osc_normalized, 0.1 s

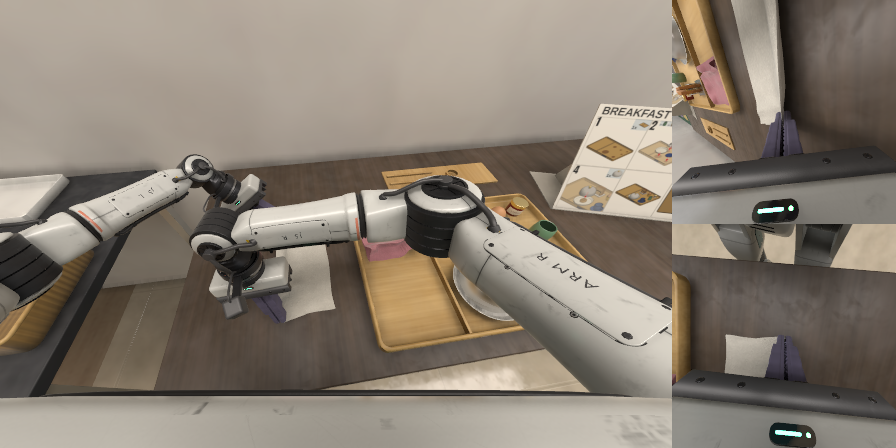R 294 126 846, -15 -16 -98, -13 98 -14, 2. L 562 147 845, 8 -63 -77, -9 76 -64, 2. Base. Head 0 52. Camera 145 0 1360, 62 0 -78, 0 -100 0

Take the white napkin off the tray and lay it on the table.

[0.000, 0.000, 0.000, 0.000, 0.000, 0.000, 1.00, 0.000, 0.005, 0.001, 0.000, 0.000, 0.000, 1.00, 0.000, 0.000, 0.000, 0.000, 0.000]
